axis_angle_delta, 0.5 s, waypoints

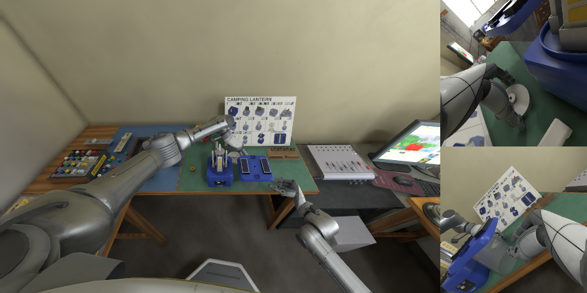R 517 -183 72, 33 92 -21, 94 -34 0, 4, tips 16 36 134, 17 65 136, 7 47 80, -11 44 72. L 694 4 17, 0 -2 -100, 26 97 -2, 98, tips 9 6 134, 26 -108 136, 7 -108 135, -11 -43 71. Base. Head 8 46. Camera 135 10 684, 69 10 -72, 14 -99 0

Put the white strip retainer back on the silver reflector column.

right position: 0.0 0.0 0.0; gripper: 0.4; thumb: -0.1 0.0 0.0; index: 0.0 0.0 0.0; middle: 0.0 -0.1 -0.1; ring: 0.0 0.0 0.0
left position: 0.0 0.0 0.0; rotation: 0.70 -0.61 0.38 0.1; gripper: 8.0; thumb: 0.1 -0.6 0.0; index: 0.0 1.2 0.0; middle: 0.0 0.8 -0.1; ring: 0.0 0.0 0.0
base: 0.0 0.0 0.0
